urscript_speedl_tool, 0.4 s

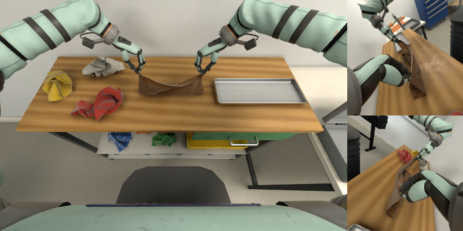R 113 365 378, -3 97 -24, -100 -1 9, 0, tips 13 38 102, 17 47 104, 4 45 104. L -138 366 387, 3 97 -24, -99 0 -12, 0, tips 12 -37 102, 17 -46 105, 3 -43 103. Base. Head 0 55. Camera 1355, 0 88 47, 100 0 0

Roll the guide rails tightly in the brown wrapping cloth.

speedl(in_tool([-0.074, 0.003, -0.008, 0.03, 0.12, 0.07]), a=5) # right
rq_move(255) # right
set_thumb([0.000, 0.000, 0.000]) # right
set_index([0.000, 0.000, 0.000]) # right
set_middle([0.000, 0.000, 0.000]) # right
speedl(in_tool([-0.075, -0.013, -0.006, 0.00, 0.12, -0.08]), a=5) # left
rq_move(255) # left
set_thumb([0.000, -0.003, 0.000]) # left
set_index([0.000, 0.002, -0.002]) # left
set_middle([0.000, 0.003, 0.001]) # left
set_base([0.000, 0.000, 0.000])
set_head([0.00, 0.00])
